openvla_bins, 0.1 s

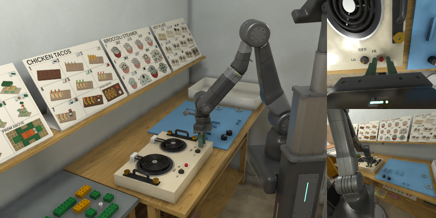R 188 166 1503, 4 92 39, 47 -36 81, 27. Base. Camera 830, -3 -92 -39

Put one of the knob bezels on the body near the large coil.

131 119 135 128 126 128 63 128 128 128
